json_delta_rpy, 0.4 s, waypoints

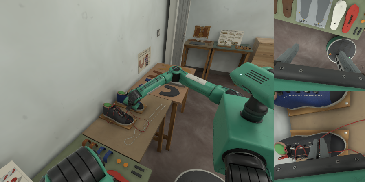R 726 -131 110, 42 -26 -87, -91 -5 -42, 5. L 456 533 367, 0 0 -100, 0 -100 0, 110. Base. Camera 314 599 817, 35 -76 -54, -91 -41 -2

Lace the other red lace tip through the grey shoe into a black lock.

{"right": {"position": {"x": 9.5, "y": 12.4, "z": -10.4}, "rotation": {"roll": -2.1, "pitch": -3.7, "yaw": -9.2}, "grip": 0.00}, "left": {"position": {"x": -0.1, "y": 0.0, "z": 0.0}, "rotation": {"roll": 0.0, "pitch": -0.1, "yaw": 0.0}}, "base": {"forward": 0.0, "left": -0.2, "turn_left": 0.0}}
